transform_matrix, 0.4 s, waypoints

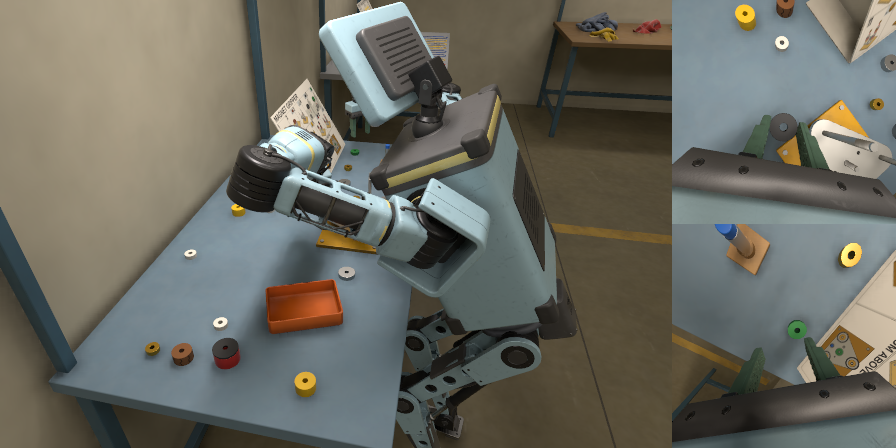R 477 -598 90, -1 0 -100, 59 81 -1, 56. L 448 4 126, 34 -29 -90, -65 -76 0, 36. Base. Camera -29 983 774, 30 -77 -56, -94 -35 -1
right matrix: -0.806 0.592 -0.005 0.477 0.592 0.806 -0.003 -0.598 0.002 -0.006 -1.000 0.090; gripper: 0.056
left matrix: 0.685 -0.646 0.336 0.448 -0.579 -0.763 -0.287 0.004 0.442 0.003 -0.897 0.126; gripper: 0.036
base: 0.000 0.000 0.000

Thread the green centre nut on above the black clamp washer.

right matrix: -0.806 0.592 -0.005 0.477 0.592 0.806 -0.004 -0.598 0.002 -0.006 -1.000 0.090
left matrix: 0.685 -0.646 0.336 0.448 -0.579 -0.763 -0.288 0.004 0.443 0.003 -0.897 0.126; gripper: 0.026
base: -0.047 0.030 0.029
